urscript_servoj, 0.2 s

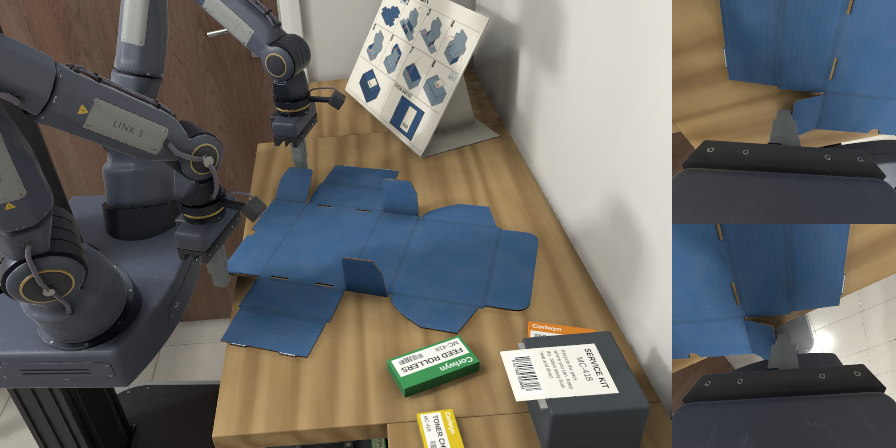R joints -27 10 -1 133 -24 48 59, 283 -129 894, 0 0 -100, -26 -97 0, 0. L joints -7 15 -1 119 -26 51 8, 372 210 895, 0 0 -100, -26 -97 0, 0. Torso joints 453. Base. Camera 563 -882 1507, -10 82 -56, 99 6 -8
servoj([-0.4651, 0.1802, -0.0164, 2.3229, -0.4236, 0.8424, 1.0241]) # right
rq_move(255) # right
servoj([-0.1229, 0.2635, -0.0220, 2.0739, -0.4505, 0.8927, 0.1441]) # left
rq_move(255) # left
set_torso([0.453])
set_base([0.000, 0.000, 0.0000])

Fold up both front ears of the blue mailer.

servoj([-0.5087, 0.1991, 0.0182, 2.2602, -0.3889, 0.8976, 1.0611]) # right
servoj([-0.1781, 0.2434, 0.0083, 2.0703, -0.4310, 0.9419, 0.2038]) # left
rq_move(252) # left
set_base([0.000, 0.000, -0.0002])
